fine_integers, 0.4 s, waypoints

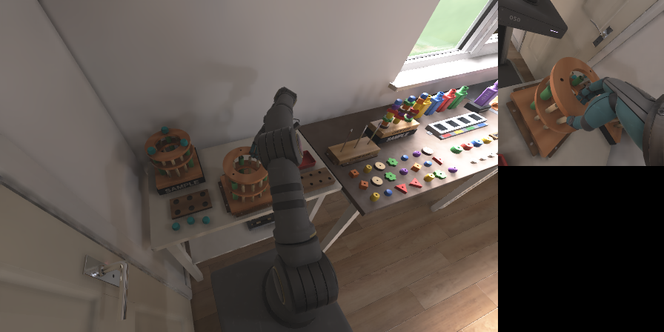R 501 -92 180, -2 4 -100, -33 94 5, 30, tips 13 18 104, 20 60 105, 6 61 105. Base. Camera 13 132 744, 61 -22 -76, -34 -94 0
50052,-9234,18044,5288,-30778,-668,3013,1333,1800,10431,2022,5999,10512,613,6146,10494,0,0,0

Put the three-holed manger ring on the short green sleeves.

49977,-9209,17020,5284,-30773,-702,1516,1482,3301,10122,1951,5289,10338,510,5416,10275,12,-5,1
